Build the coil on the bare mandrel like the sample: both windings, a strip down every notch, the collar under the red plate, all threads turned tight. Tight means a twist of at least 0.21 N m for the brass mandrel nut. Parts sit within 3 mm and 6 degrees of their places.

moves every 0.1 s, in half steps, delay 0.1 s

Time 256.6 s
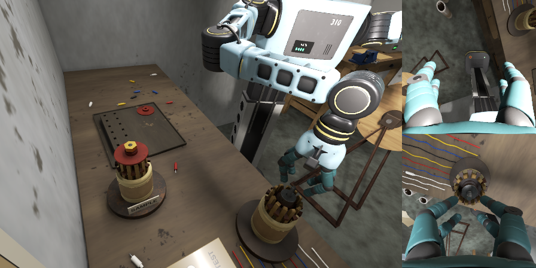C539 R570587321501600499424501565037t519474631i519527632m481524630r481477630e518536379 L649534361500600500400500492112t519566631i519434631m481434631r481566631e709497407

R500480503
Rm500501500
Rm500501500r500499500
R499498502
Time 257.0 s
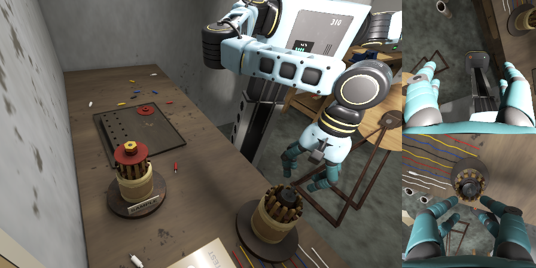C539 R570583321501600499424501565037t519474631i519527632m481526631r481474631e518535379 L649534361500600500400500492112t519566631i519434631m481434631r481566631e709497407

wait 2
Rt500498501i500502500m500502501r500498501
Rt500488503i500511502m500512503r500488503
Rt500475503i500525503m500526503r500474503
Rt500467500i500534500m500534500r500466500
Rt500473497i500529497m500529497r500471497
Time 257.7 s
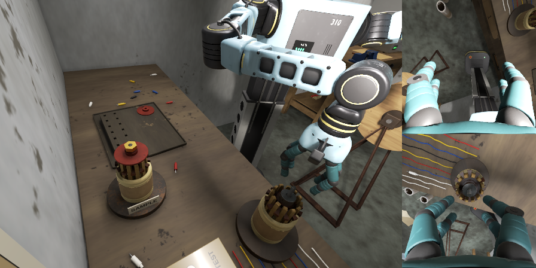C539 R570583321501600499424501565059t519462634i519537634m481537634r481463634e518535379 L649534361500600500400500492112t519566631i519434631m481434631r481566631e709497407

Rt500484497
hold
Ri500504499
hold
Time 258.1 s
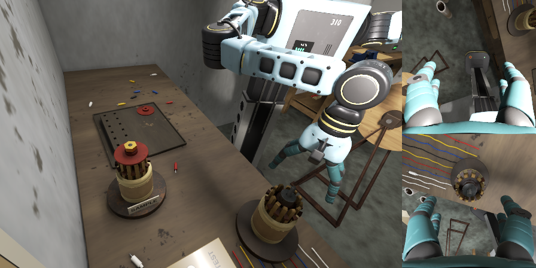C539 R570583321501600499424501565112t519434631i519564631m481564631r481435632e518535379 L649534361500600500400500492112t519566631i519434631m481434631r481566631e709497407

R494494510t500512500i500488500m500488500r500511500
R482486524m500488500
R464486545t500511500i500489500m500489500r500511500
R441496568500502500500t500510499i500489499m500490499r500510499
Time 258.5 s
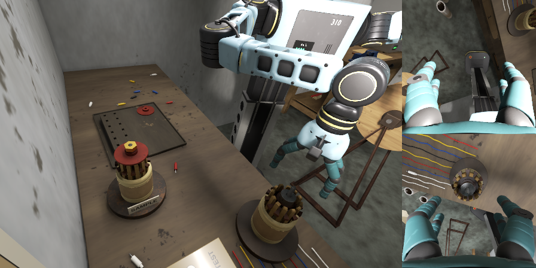C539 R568582323501600499424501565094t519445632i519555631m481555632r481444632e517534380 L650535361500600500400500492112t519566631i519434631m481434631r481566631e709497407

R421510588500504500500t500511498i500489498m500489498r500510499
R411520600502506501500t500511494i500489494m500489494r500510496
R407528608t500515485i500486486m500486486r500512488
R406534609503506500500t500515483i500484483m500484483r500517482
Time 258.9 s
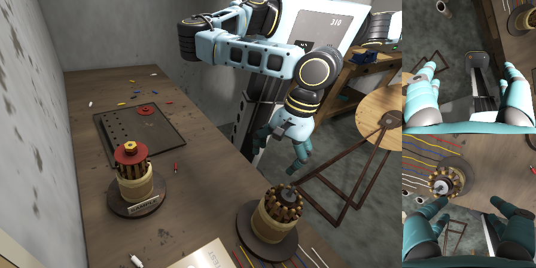C539 R556584336500600498425502567068t519459627i519543628m481543628r481456629e502535389 L649534361500600500400500492112t519566631i519434631m481434631r481566631e709497407

R406538609503506500500t500512486i500487485m500487485r500515484
R406540609t500508491i500491489m500491489r500511488
R407540610503506503500t500508496i500492494m500492494r500509493
R407540610t500503498i500496497m500496497r500507496
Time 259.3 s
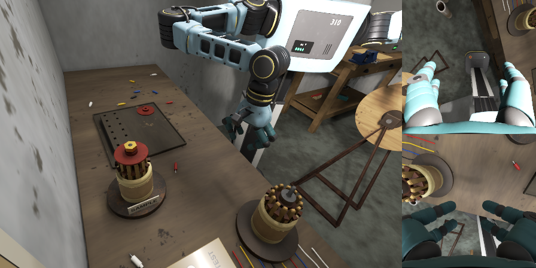C539 R540590354501600498427502569036t519474610i519527611m481527611r481473612e487534406 L649534361500600500400500492112t519566631i519434631m481434631r481566631e709497406

R407540610502506501500t500503499i500496499m500497499r500502498
R406540609i500499499r500501499
R406540609503504500500t500503499i500497498m500497498r500504498
R406540609503504500500t500501500i500499500m500499500r500501500
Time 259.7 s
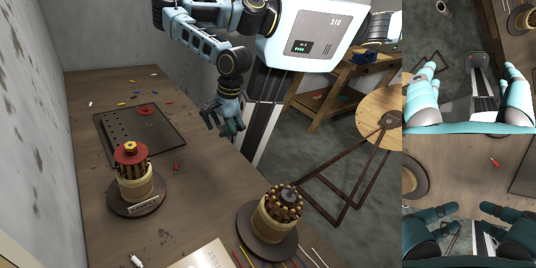C539 R525597371500600498429501571028t519478609i519523609m481523609r481477609e479527428 L649534361500600500400500492112t519566631i519434631m481434631r481566631e709497406

R409540609502506501500t500502499i500496498m500496498r500503498e504440617
R409540609502506501500t500500501i500499501m500499501r500500501
R410540607502506501500
R409540609
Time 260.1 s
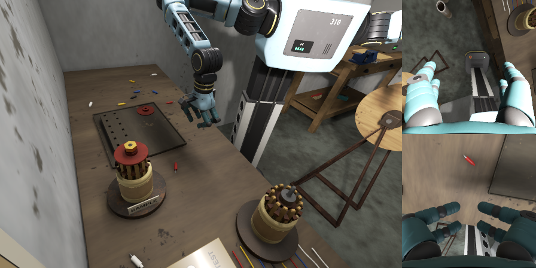C539 R510604388500600499431501573025t519480609i519520608m481521609r481479608e478517448 L649534361500600500400500492112t519566631i519434631m481434631r481566631e709497406

R407538608502504501500
R407538608502504501500e533454568
R407538608502506501500e531462559
R410540607e528470548
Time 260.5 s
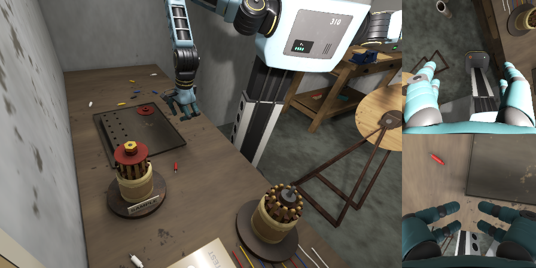C539 R494611405500600500433500574025t519479610i519521609m481521610r481479609e483507462 L649534361500600500400500492112t519566631i519434631m481434631r481566631e709497406

R409540609500506500500e526476541
R409540609e521484531
R407538608500506503500e516494527
R407538608500506503500e510504522
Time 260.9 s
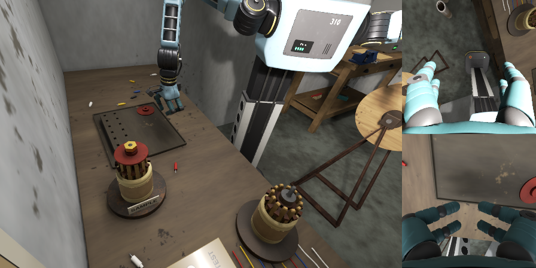C539 R479618423501600500435501576025t519479610i519521609m481521610r481479609e487503469 L649534361500600500400500492112t519566631i519434631m481434631r481566631e709497406

R407540608502506501500e506516524
R407542608502506501500e503528524
R409542606502506501500e504542530
R410544607
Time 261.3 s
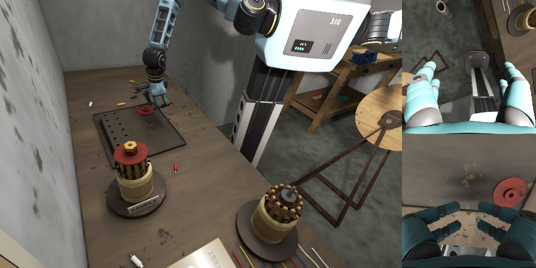C539 R464625440501600500438501579025t519479610i519521609m481521610r481479609e489505474 L649534361500600500400500492112t519566631i519434631m481434631r481566631e709497406

R417546600502504501500
R428552586
R449552562
R471550536
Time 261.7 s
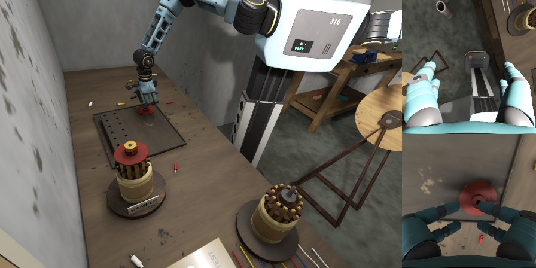C539 R450633455501600500440500580025t519479610i519521609m481521610r481479609e489515478 L649534361500600500400500492112t519566631i519434631m481434631r481566631e709497406

R488538514
R497522503
hold
hold
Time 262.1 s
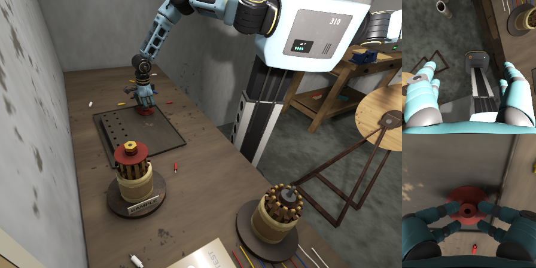C539 R447639458500600500440500580025t519479610i519521609m481521610r481479609e488522478 L649534361500600500400500492112t519566631i519434631m481434631r481566631e709497406

hold
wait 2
R503498500
R504498498
hold
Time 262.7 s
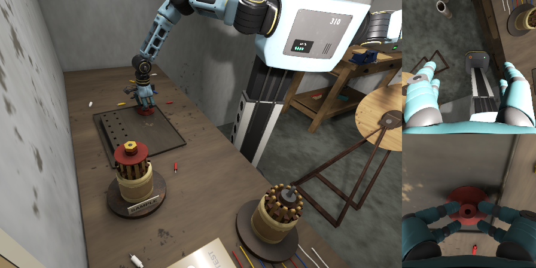C539 R447639458500600501440500580025t519479610i519521609m481521610r481479609e488522477 L649534361500600500400500492112t519566631i519434631m481434631r481566631e709497406

hold
hold
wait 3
R502508501499500502500
R502518501
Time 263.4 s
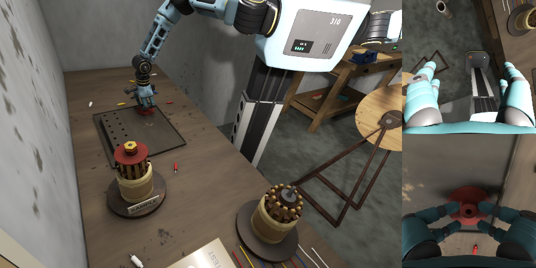C539 R448639458500600501440500580025t519479610i519521609m481521610r481479609e488522477 L649534361500600500400500492112t519566631i519434631m481434631r481566631e709497406

R503524500
R503524500
R502516501
hold
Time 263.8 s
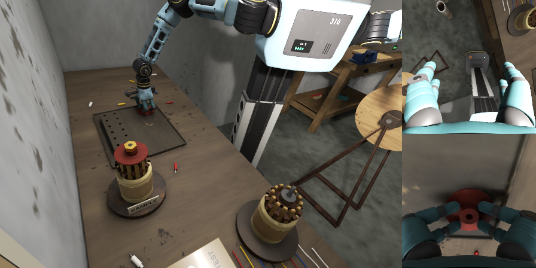C539 R448643457500600500440500580025t519479609i519521609m481521609r481479609e487525476 L649534361500600500400500492112t519566631i519434631m481434631r481566631e709497406

hold
Rt500499500
R502504501
hold
R502504501t500505500i500495500m500495500r500505500
hold
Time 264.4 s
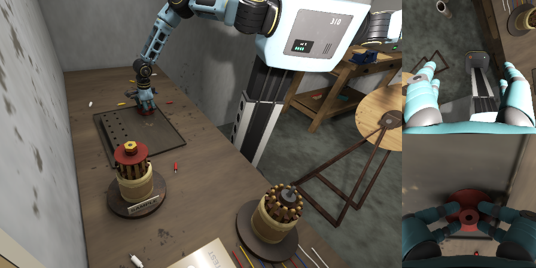C539 R448643457500600500440500580025t519479609i519521609m481521609r481479609e487525476 L649534361500600500400500492112t519566631i519434631m481434631r481566631e709497406

Rt500501500i500495500m500495500
Rt500497500i500495500m500501500r500504500
Ri500495501r500504501
Ri500496501r500504501
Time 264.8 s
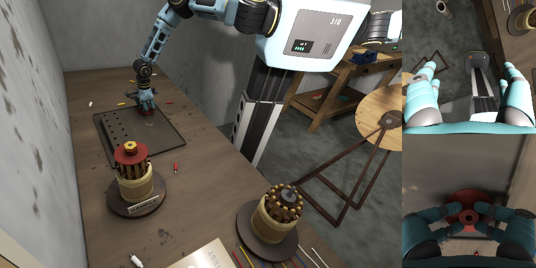C539 R448643458499600500440500580016t519482608i519514608m481516608r481485608e487525476 L649534361500600500400500492112t519566631i519434631m481434631r481566631e709497406

Ri500496501m500502501r500499501
Ri500495501
hold
Rt500502500i500498499m500498499r500503499
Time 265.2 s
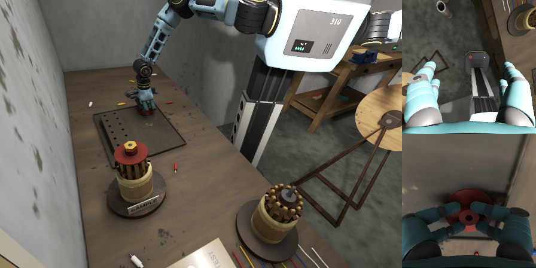C539 R448643458499600500440500580013t519480608i519509609m481518608r481486608e487525476 L649534361500600500400500492112t519566631i519434631m481434631r481566631e709497406

Rt500505498i500494495m500492496r500509496
Rt500509495i500490491m500487492r500513491
R502490501i500489490m500488492r500512491
R502468501t500507496i500489491m500490494r500513492
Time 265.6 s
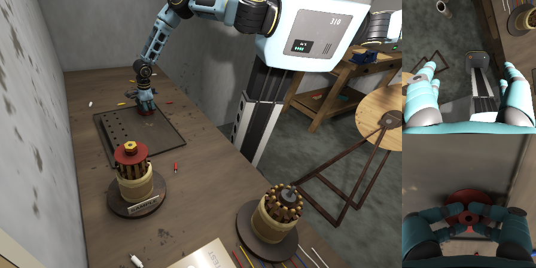C539 R448644457500600500440500580004t519486606i519506607m481511605r481490607e487525476 L649534361500600500400500492112t519566631i519434631m481434631r481566631e709497406

R513446490i500489492m500492496r500513492e510458513
R533434468t500505497i500488492m500492496r500514492e507436504
R555432439t500504498i500488491m500491495r500515491e502428489
R572438417t500504498i500487490m500490495e497428473
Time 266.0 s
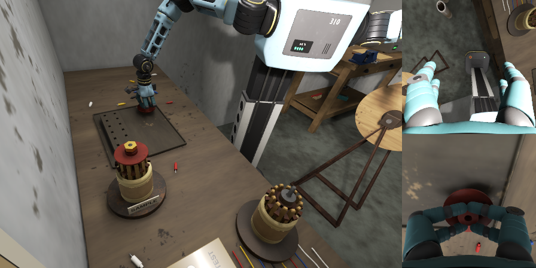C539 R450636455499600500440499580000t519491605i519505608m481509605r481490608e488519477 L649534361500600500400500492112t519566631i519434631m481434631r481566631e709497406

R582448405498500499500t500504498m500490494r500516489
R588454399i500486488
R592456397t500504498m500489493r500517488
R592456397m500489492e493472468
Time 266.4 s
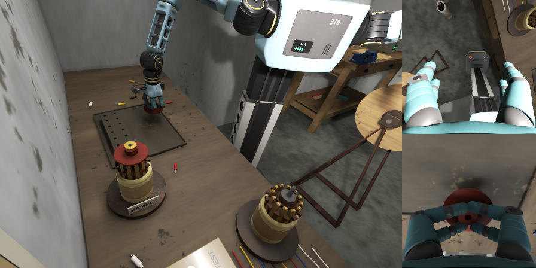C539 R463627439499600500440499580000t519492605i519504610m481509607r481490610e487508472 L649534361500600500400500492112t519566631i519434631m481434631r481566631e709497406

R592458397r500517487e492486475
R592458397t500505497e491498479
R592460397e487508475
R592460397m500488491r500518487
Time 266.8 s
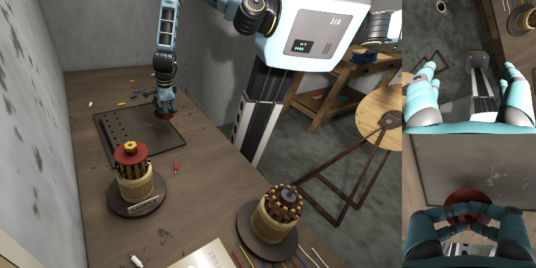C539 R478621422499600500440500580000t519492606i519504610m481509607r481491610e486504467 L649534361500600500400500492112t519566631i519434631m481434631r481566631e709497406

R590460398
R590458398
R590458398
R590458398
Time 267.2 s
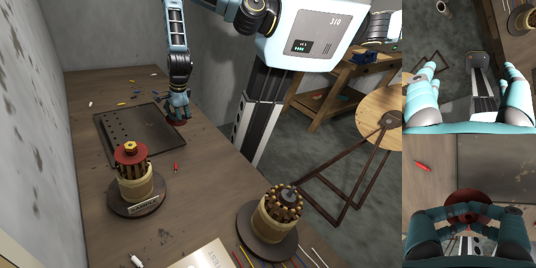C539 R492615405499600500440500580000t519492606i519505610m481509608r481491611e483507462 L649534361500600500400500492112t519566631i519434631m481434631r481566631e709497406

R590458396
R590458396
R592458397
R590458398
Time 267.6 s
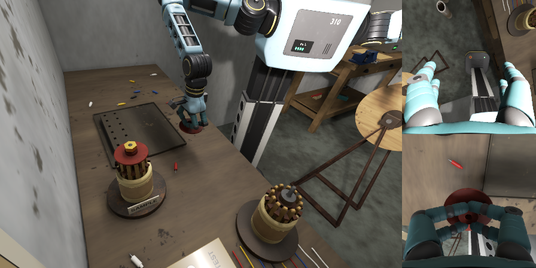C539 R507608388499600500440499580000t519492606i519505610m481509608r481491611e479515450 L649534361500600500400500492112t519566631i519434631m481434631r481566631e709497406

R590458398
R590458398
R592458397
R592458400
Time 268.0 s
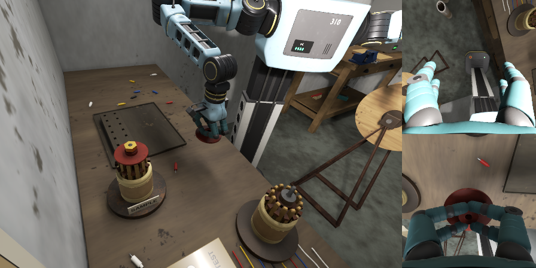C539 R521602371499600500440499580000t519492606i519505610m481509608r481491611e478525433 L649534361500600500400500492112t519566631i519434631m481434631r481566631e709497406

R592458400e542546378
R592456400e553532377
R590458398e564526380
R590456398e572520385
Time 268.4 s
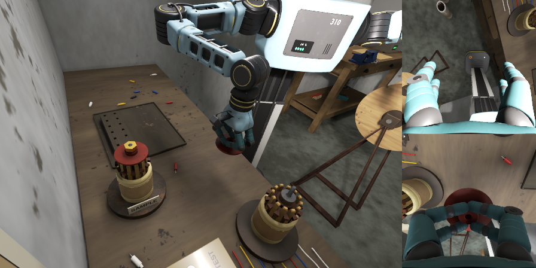C539 R536595354500600500440500580000t519492606i519505610m481509608r481491611e484533413 L649534361500600500400500492112t519566631i519434631m481434631r481566631e709497406

R590458398
R590458398
R590460398
R590462398
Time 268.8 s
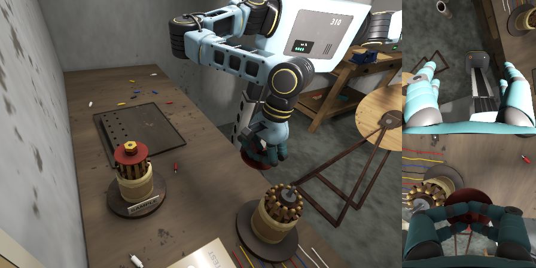C539 R550589336499600501440499580000t519492606i519505610m481509608r481491611e496536395 L649534361500600500400500492112t519566631i519434631m481434631r481566631e709497406

R585470404
R575484417
R555502439
R532520466
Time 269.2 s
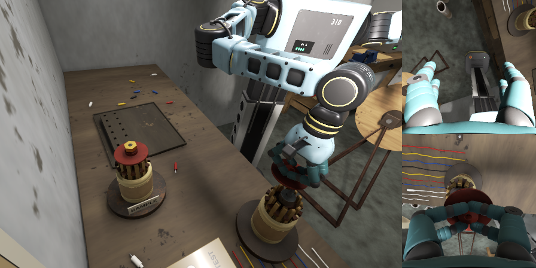C539 R564585321499600501440499580000t519492606i519505610m481509608r481491611e514535381 L649535361500600500400500492112t519566631i519434631m481434631r481566631e709497407

R512524486
R498518499
hold
R497502503
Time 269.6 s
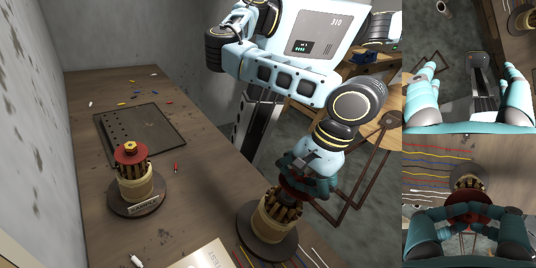C539 R567589318499600500440500580000t519492606i519505610m481509608r481491611e520536378 L649534361500600500400500492112t519566631i519434631m481434631r481566631e709497407

hold
hold
hold
hold
R499496504
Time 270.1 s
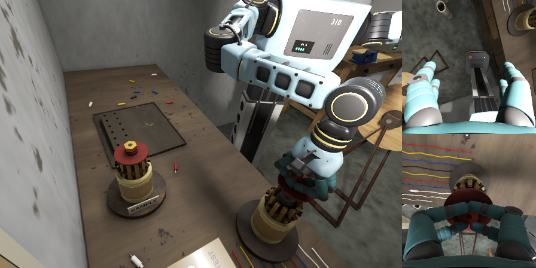C539 R566589318500600500440500580000t519492606i519505610m481509608r481491611e519536379 L649534361500600500400500492112t519566631i519434631m481434631r481566631e709497407

R498496506
hold
hold
hold
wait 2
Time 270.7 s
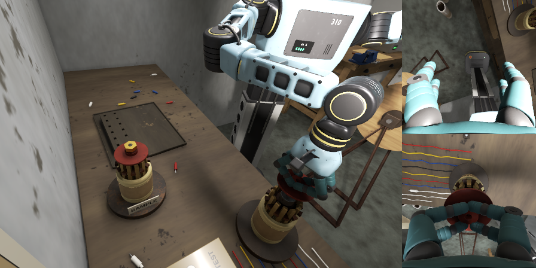C539 R566589318500600500440500580000t519492606i519505610m481509608r481491611e519536379 L649534361500600500400500492112t519566631i519434631m481434631r481566631e709497407

hold
R500502503498500499500
R500506503
R500510503500500497500
R500510503
R500510503
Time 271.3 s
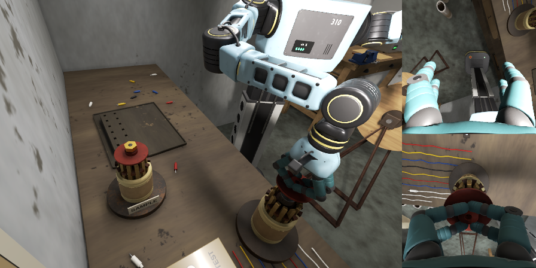C539 R566590318500600500440501580000t519492606i519505610m481509608r481491611e519537379 L649534361500600500400500492112t519566631i519434631m481434631r481566631e709497407

R500512503498500499500
R500518503
R500526503
R500532503
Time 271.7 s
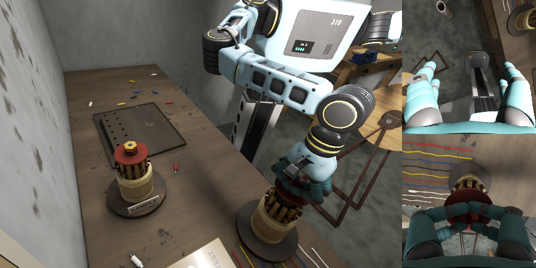C539 R566593318501600499440501580000t519492606i519505610m481509608r481491611e518538379 L649534361500600500400500492112t519566631i519434631m481434631r481566631e709497407

R502534504
R500526503
hold
R499506504
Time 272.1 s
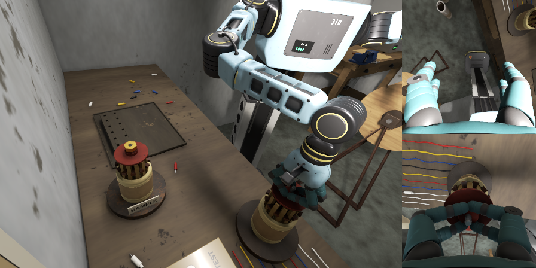C539 R566599318501600499440501580000t519492606i519505610m481509608r481491611e519540380 L649534361500600500400500492112t519566631i519434631m481434631r481566631e709497407

hold
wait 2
R500500503t500503498i500489489m500490492r500515488
Rt500495501i500501495m500500498r500503495
Rt500485504i500516500m500513502r500488500
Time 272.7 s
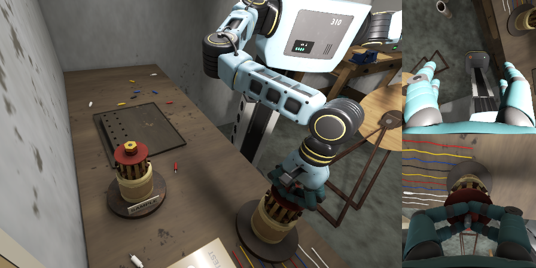C539 R566599318501600499440502580000t519492606i519505610m481509608r481491611e519541380 L649534361500600500400500492112t519566631i519434631m481434631r481566631e709497407

R500494503t500484505i500521501m500517504r500483501
R499476504t500484504i500522501m500518504r500482501
R496458507t500492501i500517500m500511501
R479452524t500497500i500506500m500504500r500496500
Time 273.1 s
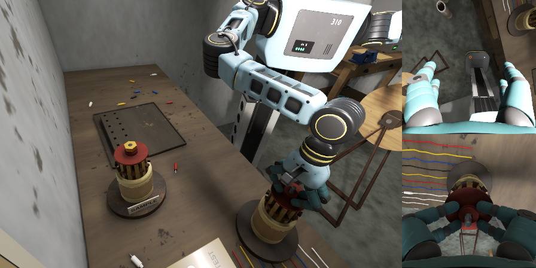C539 R566598318501600499440501580030t519476611i519522611m481523611r481477611e519540380 L649534361500600500400500492112t519566631i519434631m481434631r481566631e709497407

R462458544500498500500i500501500
R444476562499484502500i500501500
R433492574499470502500
R424508585499458502500
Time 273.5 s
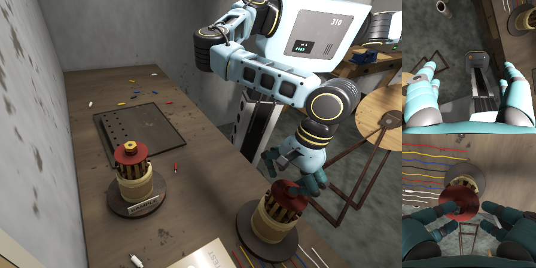C539 R562592323501600498438502579036t519474611i519526610m481526611r481474611e511538383 L650535361500600500400500492112t519566631i519434631m481434631r481566631e709497407

R416516594499454504500
R408520603499452504500
R403522606499454504500
R400524607500454503500
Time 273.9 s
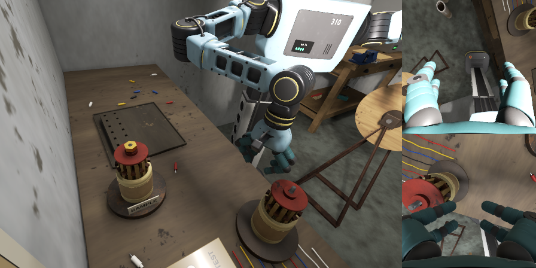C539 R548594337500600496421502562036t519474611i519526610m481526611r481474611e496537395 L649534361500600500400500492112t519566631i519434631m481434631r481566631e709497407

R396526606500454503500
R391526599500454503500
R385526591499454504500
R378524580497454503500
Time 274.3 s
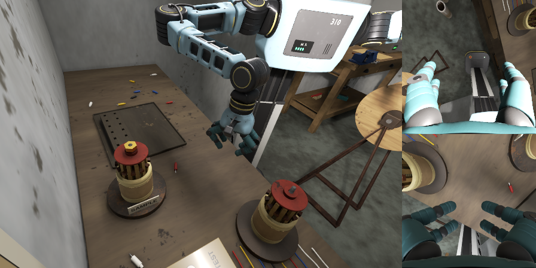C539 R531598354499600495408502540036t519474611i519526610m481526611r481474611e483533415 L649534361500600500400500492112t519566631i519434631m481434631r481566631e709497406

R373524570497456503500
R368524558499458502500
R366524548499460502500
R362524534497462500500e498470567
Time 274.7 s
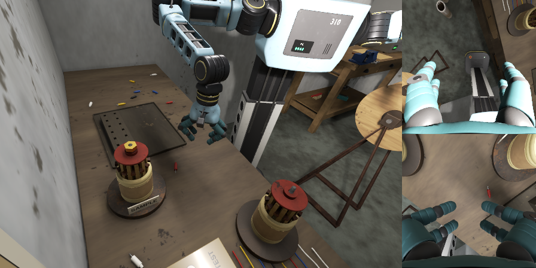C539 R511602365500600493401501515036t519474611i519526610m481526611r481474611e478524434 L649534361500600500400500492112t519566631i519434631m481434631r481566631e709497406

R359524526497462500500e501482548
R358524515496462502500
R356524511496462502500
R357526506496460502500
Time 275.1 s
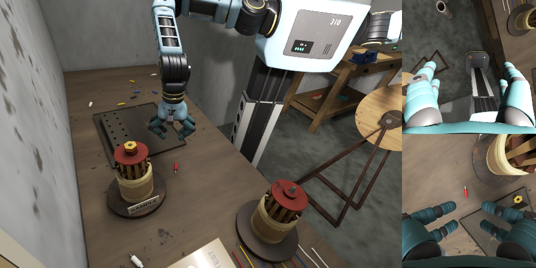C539 R488606369502600492400502494036t519474611i519526610m481526611r481474611e477520443 L649534361500600500400500492112t519566631i519434631m481434631r481566631e709497406

R360530506496460502500
R366536506496458502500
R376546506496458502500
R394568504496464502500
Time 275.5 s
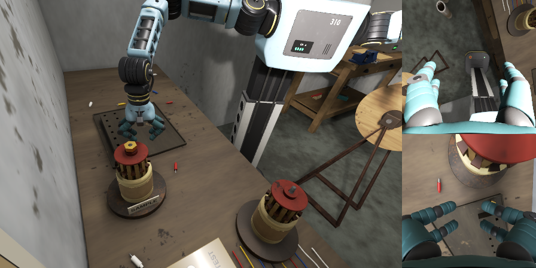C539 R465612370504599491404502472036t519474611i519526610m481526611r481474611e477521442 L649534361500600500400500492112t519566631i519434631m481434631r481566631e709497406

R416590502496472502500
R448604502497478503500
R475604502497482503500
R493588502497486503500
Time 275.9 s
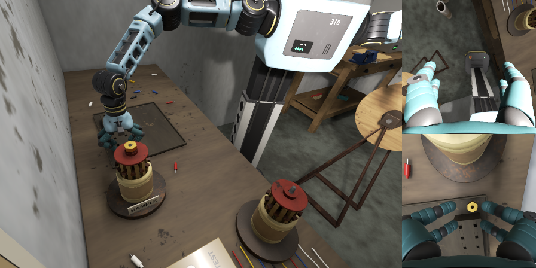C539 R449625370507599490411502455036t519474611i519526610m481526611r481474611e478528432 L649534361500600500400500492112t519566631i519434631m481434631r481566631e709497406

R502566501
R503540503
hold
hold
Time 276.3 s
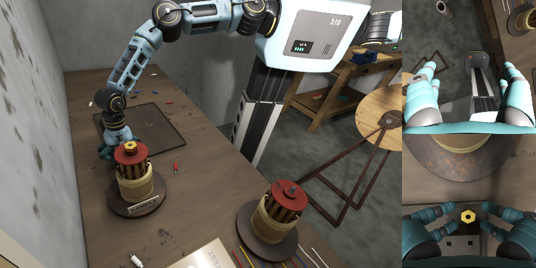C539 R448637370507599489413500450036t519474611i519526610m481526611r481474611e480535425 L649534361500600500400500492112t519566631i519434631m481434631r481566631e709497407

hold
hold
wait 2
R504498501
R506496500
